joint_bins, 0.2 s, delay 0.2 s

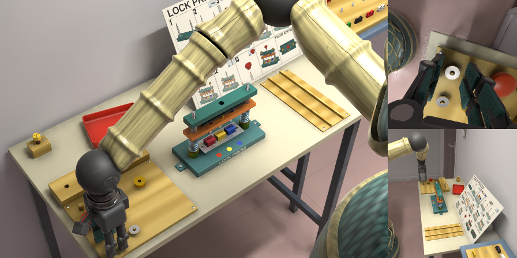R joints 111 1 60 103 106 59 1, 591 212 37, 1 0 -100, 100 1 1, 38. Torso joints 575. Base. Camera -97 509 1117, 56 -43 -71, -61 -79 0

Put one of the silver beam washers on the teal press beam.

128 128 128 128 128 128 128 33 128 128 128 128
